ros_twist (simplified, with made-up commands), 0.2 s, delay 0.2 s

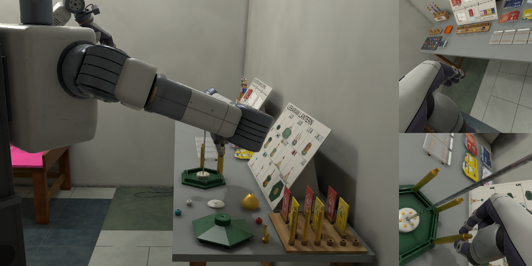R 617 -145 113, 8 -19 -98, 94 34 1, 2, tips 16 34 124, 16 56 125, 7 45 62, -10 42 56, -22 41 51. L 503 368 404, 0 0 -100, -100 0 0, 96, tips 15 12 123, 21 -106 124, 4 -106 125, -13 -107 122, -28 -104 102. Base. Camera -420 -868 528, 75 60 -27, 63 -77 4

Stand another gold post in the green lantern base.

right_twist: {linear: {x: 0.002, y: -0.003, z: -0.022}, angular: {x: 0.00, y: -0.03, z: 0.00}}
right_gripper: {position: 0.000}
right_thumb: {thumb_x: 0.000, thumb_y: 0.000, thumb_z: 0.000}
right_index: {index_x: 0.000, index_y: 0.000, index_z: 0.000}
right_middle: {middle_x: 0.000, middle_y: 0.000, middle_z: 0.000}
right_ring: {ring_x: 0.000, ring_y: 0.000, ring_z: 0.000}
right_little: {little_x: 0.000, little_y: 0.000, little_z: 0.000}
left_twist: {linear: {x: 0.000, y: 0.000, z: 0.000}, angular: {x: 0.00, y: 0.00, z: 0.00}}
left_gripper: {position: 0.096}
left_thumb: {thumb_x: 0.000, thumb_y: 0.000, thumb_z: 0.000}
left_index: {index_x: 0.000, index_y: 0.000, index_z: 0.000}
left_middle: {middle_x: 0.000, middle_y: 0.000, middle_z: 0.000}
left_ring: {ring_x: 0.000, ring_y: 0.000, ring_z: 0.000}
left_little: {little_x: 0.000, little_y: 0.000, little_z: 0.000}
cmd_vel: {linear: {x: 0.000, y: 0.000}, angular: {z: 0.00}}
